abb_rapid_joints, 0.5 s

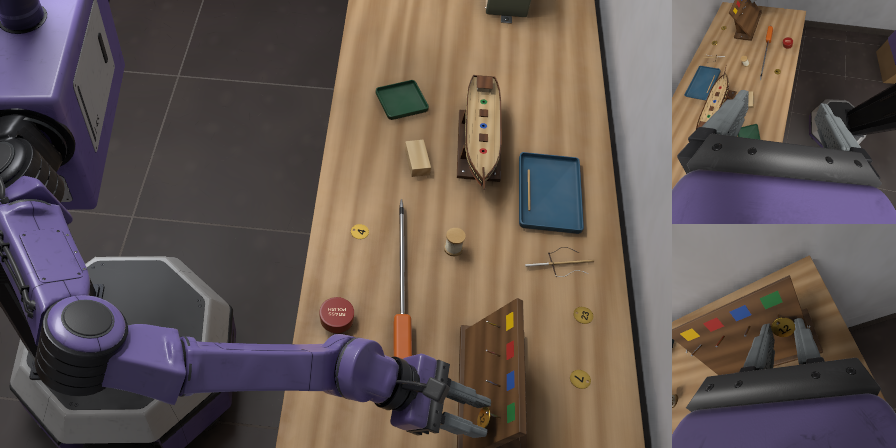R joints 107 66 50 82 -128 -21 -100, 692 -492 93, 84 -10 -53, -22 -96 -18, 31. L joints 155 57 33 98 10 -80 119, 492 201 329, 5 -78 -63, -99 6 -16, 94. Torso joints 671. Base. Camera 485 -959 1170, 1 60 -80, 100 -1 1
T_ROB_R: MoveAbsJ [107.0,66.5,50.3,82.0,-128.5,-21.2,-99.7], vmax, fine, tool0;
T_ROB_R: g_MoveTo 31.0;
T_ROB_L: MoveAbsJ [154.6,56.6,33.0,98.3,10.4,-79.8,118.9], vmax, fine, tool0;
T_ROB_L: g_MoveTo 94.0;
Set_torso [671.0];
Set_base [0.0,0.0,0.0];

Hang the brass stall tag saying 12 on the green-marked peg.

T_ROB_R: MoveAbsJ [103.4,63.8,52.5,77.7,-127.5,-19.3,-101.0], vmax, fine, tool0;
T_ROB_R: g_MoveTo 46.0;
T_ROB_L: MoveAbsJ [154.6,56.7,33.0,98.4,10.3,-79.7,118.9], vmax, fine, tool0;
